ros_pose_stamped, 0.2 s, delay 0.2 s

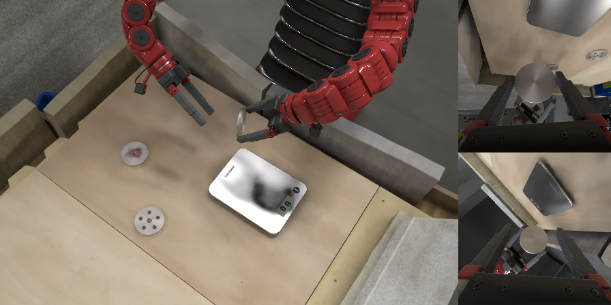R 591 -15 182, 7 86 -51, -73 -30 -61, 80. L 550 81 179, 20 -66 -72, 93 36 -7, 75. Camera 1068 387 1106, -40 -28 -87, -59 81 1
right_pose: {position: {x: 0.5910, y: -0.0153, z: 0.1818}, orientation: {x: -0.788, y: 0.363, z: 0.171, w: 0.466}}
right_gripper: {position: 0.0800}
left_pose: {position: {x: 0.5503, y: 0.0810, z: 0.1789}, orientation: {x: 0.514, y: 0.774, z: -0.236, w: 0.286}}
left_gripper: {position: 0.0749}

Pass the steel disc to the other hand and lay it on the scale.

right_pose: {position: {x: 0.6088, y: -0.0958, z: 0.1827}, orientation: {x: -0.754, y: 0.429, z: 0.133, w: 0.479}}
left_pose: {position: {x: 0.5517, y: 0.1004, z: 0.1714}, orientation: {x: 0.645, y: 0.708, z: -0.144, w: 0.250}}
left_gripper: {position: 0.0651}
